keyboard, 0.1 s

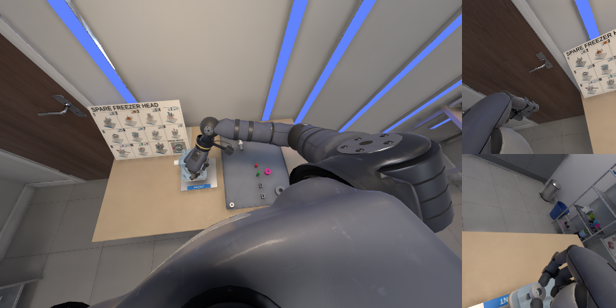R -129 626 238, -2 100 -2, -62 -3 -78, 7, tips 18 31 106, 18 62 108, 6 44 67, -10 41 59, -21 41 53. L -568 257 39, 0 100 0, 48 0 -88, 96, tips 15 12 123, 21 -106 124, 4 -106 125, -13 -107 122, -28 -104 102. Base. Head -29 62. Camera 793, 0 89 46, 100 0 0

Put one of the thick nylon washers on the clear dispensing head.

R> d1 f2 x4
